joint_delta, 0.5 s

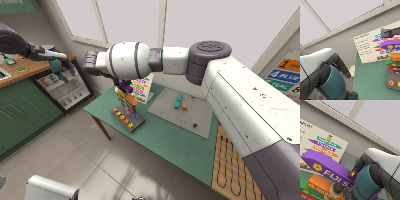R joints 103 -10 -97 84 60 -108 124, 609 291 337, 6 -4 -100, 83 -55 7, 12, tips 22 34 153, 24 75 153, 9 58 78. L joints 100 100 -79 120 76 -67 33, 507 566 445, 1 0 -100, -98 -17 -1, 26, tips 22 -26 153, 22 -90 155, 9 -54 92. Torso joints 551. Base. Head 12 46. Camera 128 15 753, 68 15 -71, 22 -98 0

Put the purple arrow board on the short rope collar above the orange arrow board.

R489498481504493512517488t502529491i504478491m500499501 L503503503504502498500499t501500500i500501500m500501499 T499 B500500500 E500500
